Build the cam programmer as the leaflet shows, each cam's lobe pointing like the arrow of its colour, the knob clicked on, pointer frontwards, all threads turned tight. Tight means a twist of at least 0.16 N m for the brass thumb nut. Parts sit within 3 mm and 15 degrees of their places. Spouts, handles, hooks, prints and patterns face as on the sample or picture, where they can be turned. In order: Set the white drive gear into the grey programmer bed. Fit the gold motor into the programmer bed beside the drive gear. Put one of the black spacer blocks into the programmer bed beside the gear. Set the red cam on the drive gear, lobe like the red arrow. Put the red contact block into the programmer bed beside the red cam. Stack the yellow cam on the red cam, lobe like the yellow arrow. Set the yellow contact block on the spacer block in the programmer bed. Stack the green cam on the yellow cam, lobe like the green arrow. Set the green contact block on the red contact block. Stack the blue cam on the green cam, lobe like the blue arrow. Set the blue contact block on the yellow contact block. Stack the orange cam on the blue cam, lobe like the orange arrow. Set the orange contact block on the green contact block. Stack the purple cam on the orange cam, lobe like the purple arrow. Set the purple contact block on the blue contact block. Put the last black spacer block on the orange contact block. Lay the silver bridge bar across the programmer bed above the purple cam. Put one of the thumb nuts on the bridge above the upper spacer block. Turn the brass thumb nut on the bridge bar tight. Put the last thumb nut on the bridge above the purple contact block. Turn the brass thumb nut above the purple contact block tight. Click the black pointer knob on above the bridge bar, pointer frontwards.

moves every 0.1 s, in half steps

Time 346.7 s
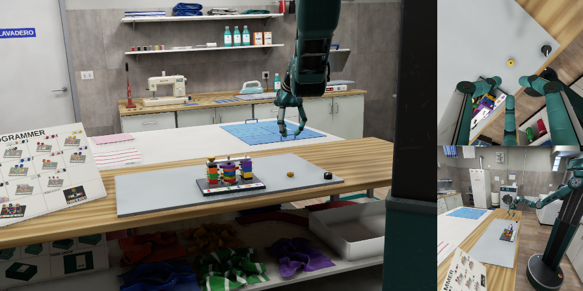C514 R559577589500600500536500407037t500473653i523513652m477513653e558525508

hold
hold
hold
hold
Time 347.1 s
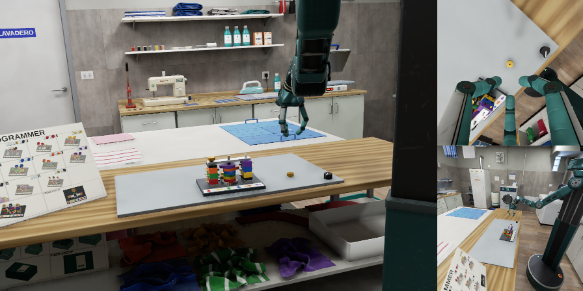C514 R560577590500600500536500407037t500473653i523513652m477513653e558525508

hold
hold
R500502500
hold
R498500501500502500500
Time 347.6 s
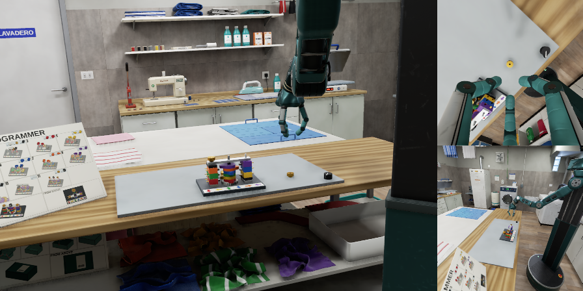C514 R560577590500600500536500407037t500473653i523513652m477513653e558525508

hold
hold
R500502500
R500514500e500514500
R500528500e500530500
